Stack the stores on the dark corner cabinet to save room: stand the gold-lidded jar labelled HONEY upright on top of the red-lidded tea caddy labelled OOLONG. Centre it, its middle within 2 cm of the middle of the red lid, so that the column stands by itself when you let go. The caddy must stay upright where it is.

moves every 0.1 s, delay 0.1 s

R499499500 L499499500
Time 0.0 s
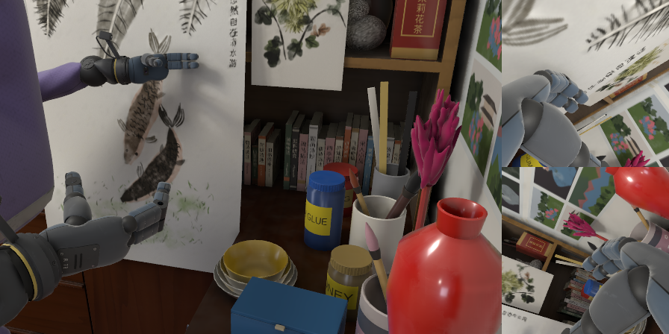C524 R464558370498482598597524506082t517489604i526592607m507592607e370582322 L460548508576487436435490425083t517511604i526408607m507408607e341570500

L500499496
L503499490501500501500e504505496
L509501479503500503500e512514486
L516502468505499504500e524525471
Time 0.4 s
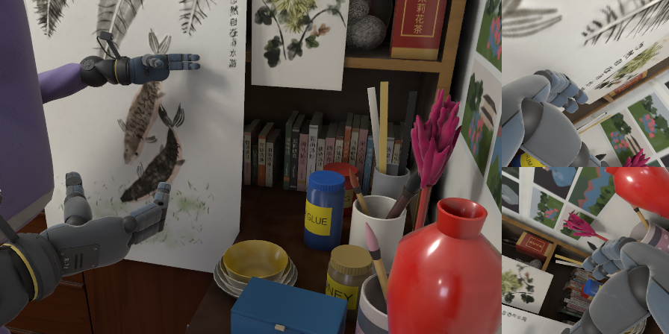C524 R464558370498482598597524506082t517489604i526592607m507592607e370582322 L461549505576489436435491425083t517511604i526408607m507408607e342571499

L523503462506499506500e534528467
L529504460507499507500e539524474
L534506461508498508500e542518484
R498498500 L537507464508498508500e544513493
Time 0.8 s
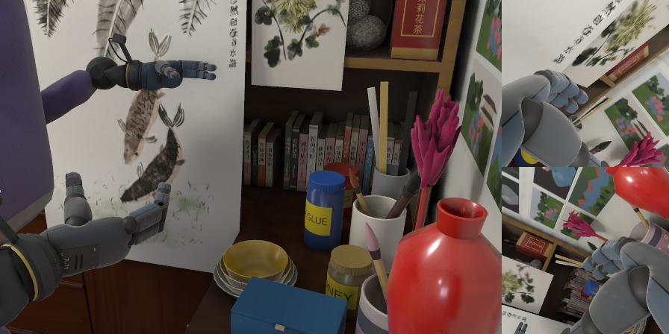C524 R464558369498482598597524506082t517489604i526592607m507592607e370582322 L473551488577502437437492423083t517511604i526408607m507408607e356582487

L539507467509499509500e547508500
L540507468510499509500e550504505
L542507470510498509500e552502500
L542508471509498509500e553499494
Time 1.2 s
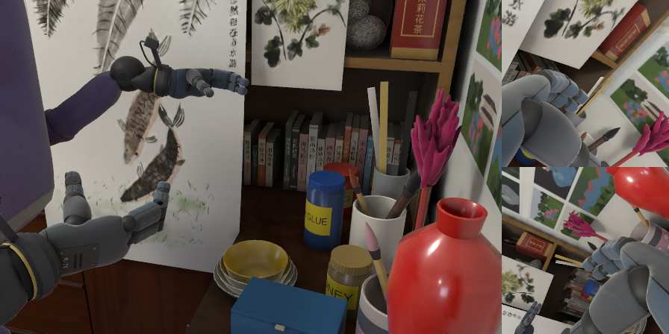C524 R464558370498482598597524506082t517489604i526592607m507592607e370582322 L491556473577520440440494420083t517511604i526408607m507408607e377586486

L542507470509499509500e553495493
L543507471509499509500e552492488
L543508472509499509500e550490480
L543508471509499509500e550485484
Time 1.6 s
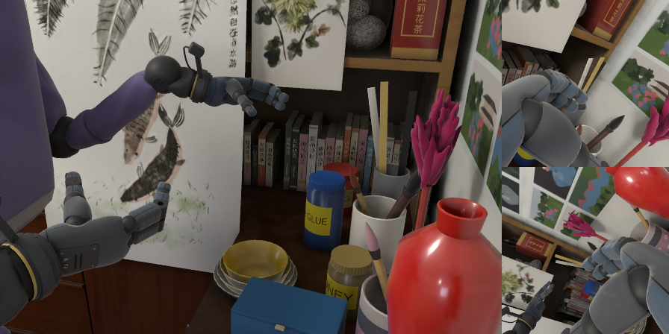C524 R464558369498482598597524506082t517489604i526592607m507592607e370582322 L511560461575539446443496418083t517511604i526408607m507408607e400584483

L541507472508499509500e548481489
L537506476508499508500e541480485
L529504481506499506500e530483482
L518502487504499504500e521487490
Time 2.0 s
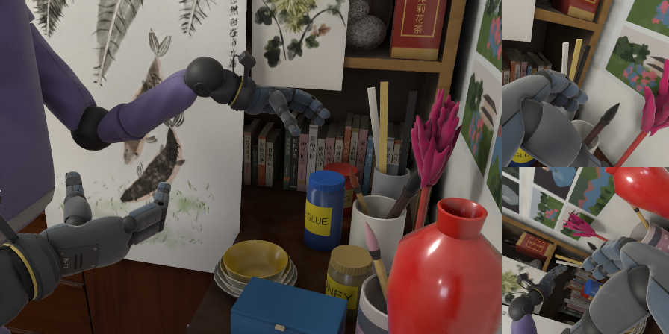C524 R464558369498482598597524506082t517489604i526592607m507592607e369582322 L529564450570554453444499417083t517511604i526408607m507408607e420576476

L508501493e512491499
L502499499
hold
hold
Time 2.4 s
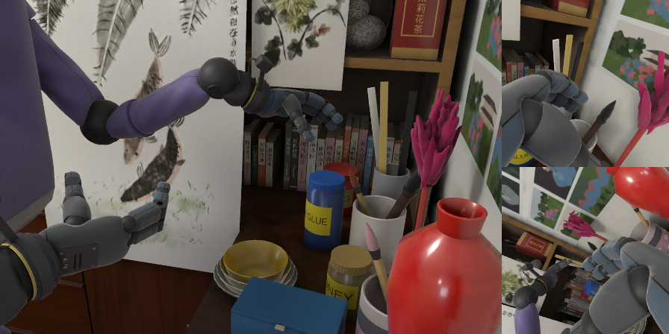C524 R463558369498482598597524506082t517489604i526592607m507592607e369582322 L533565447568557455445500416083t517511604i526408607m507408607e426572474

hold
R499499500
hold
L498498500
hold
L498498500
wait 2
L498499500
R499502500e501503499 L498502500e500505493
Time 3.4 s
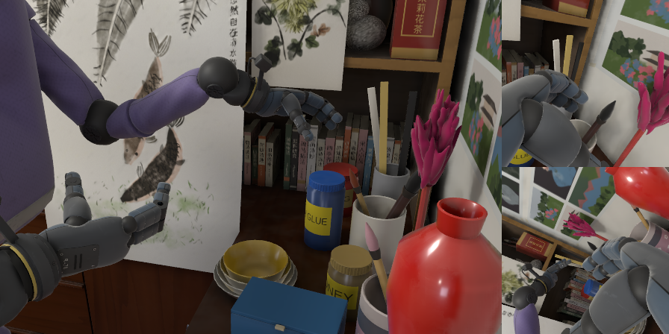C524 R464558369498482598597524506082t517489604i526592607m507592607e369582322 L533565447568557455445500417083t517511604i526408607m507408607e426572474

R499507500e501508498 L499507500e498511487
R499512500e501513498 L499512500e498517485
R499516500e501517498 L499516499e498520485
R498521500e501520499 L499521500e497522485
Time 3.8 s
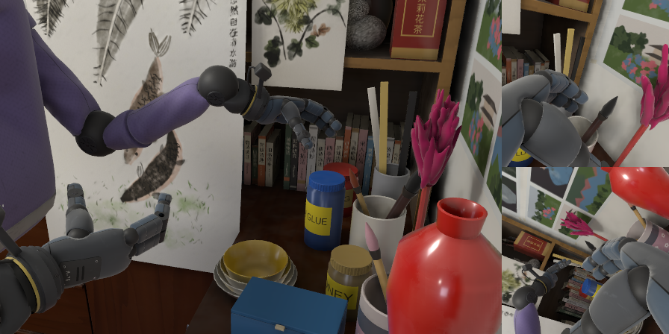C524 R464562369498482598597524506082t517489604i526592607m507592607e369585321 L533570447568557455445500417083t517511604i526408607m507408607e425577469

R498525500e500521500 L499525501e496523485
R499523500e500520499 L498523500e497522488
R499519500e501519498 L498518500e499520491
R499518500e502519499 L499517500e500519492
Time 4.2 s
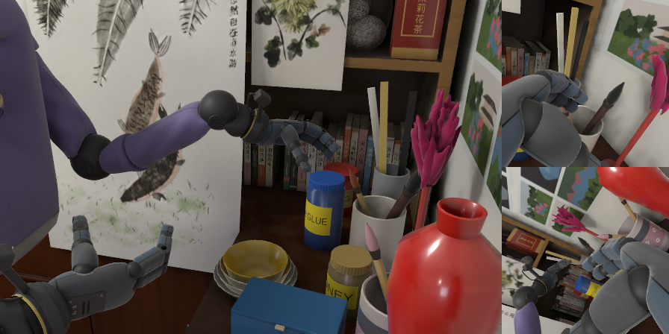C524 R464573369498482598597524506082t517489604i526592607m507592607e369594321 L533580447568557455445500417083t517511604i526408607m507408607e423587464

R499517501e502519499 L499517500e501519492
R499518501e501520499 L499518501e501519493
R499518500e501520498 L499518500500500500500e501520493
R499519500e501520498 L499519500e501520493
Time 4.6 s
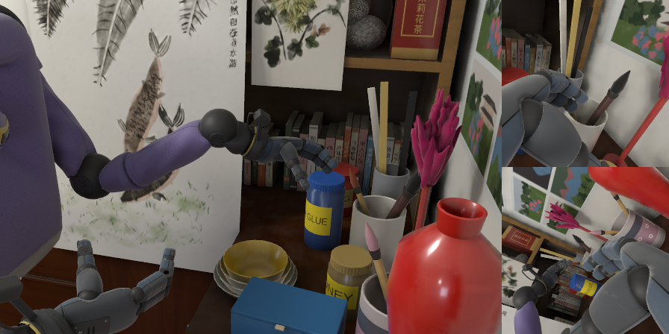C524 R464582370498482598597524506082t517489604i526592607m507592607e369603320 L533589447568557455445500417083t517511604i526408607m507408607e423596460

R499518500e502520499 L499517500e501520493
R498518500e501520499 L499518500e501520492
R498519500e501520499 L499519500e500520492
R499519501e501520499 L498519500e500520493
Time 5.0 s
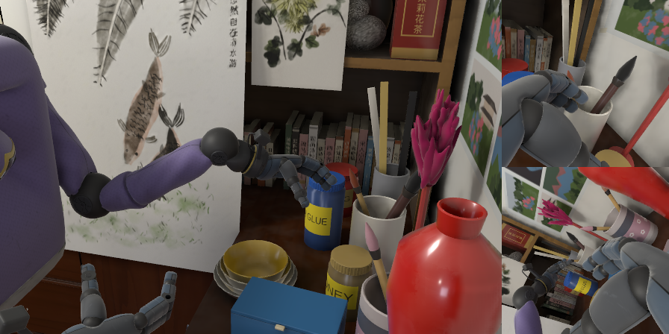C524 R464591369498482598597524506082t517489604i526592607m507592607e369612320 L533598447568557455445500416083t517511604i526408607m507408607e422606457

R499518501e502520498 L498518500e501520493
R499518500e502520498 L499518501e501520493
R499518500e502520498 L499518501e501519492
R499517500e502520498 L499517500e501519491
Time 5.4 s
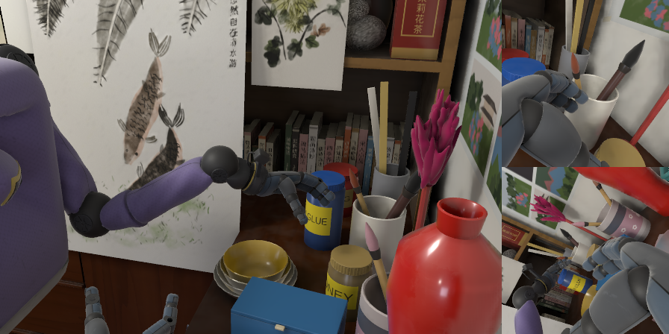C524 R464600369498482598597524506082t517489604i526592607m507592607e369621319 L533607447568557455445500416083t517511604i526408607m507408607e422615454

R499518500e502520498 L499518500e501519491
R499518501e501520497 L499518500e501519490
R498515501e502520496 L499515500e502519489
R498510500e503517496 L498510501e503516489
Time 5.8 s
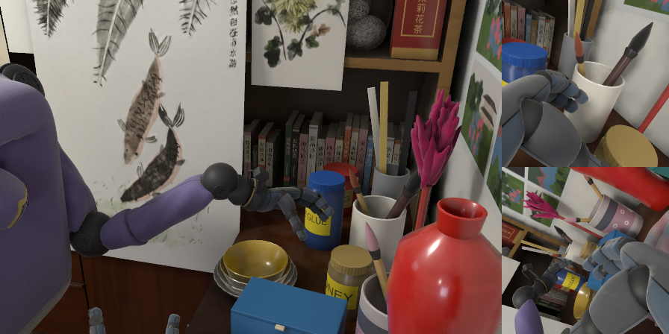C524 R464608369498482598597524506082t517489604i526592607m507592607e369630318 L533615447568557455445500416083t517511604i526408607m507408607e422624450

R499505500e503509497 L498504500e502508489
Le501500492
hold
hold
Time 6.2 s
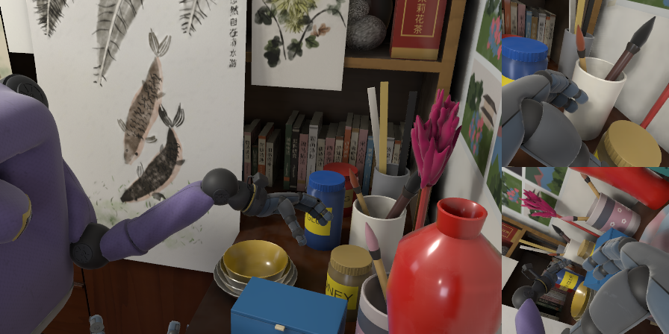C524 R463610369498482598597524506082t517489604i526592607m507592607e370635316 L533617447569557455445500416083t517511604i526408607m507408607e422628446

hold
hold
Lt500501500i500499500m500499500
L499499501t500506497i500494497m500494497
Lt500513493i500486492m500490494
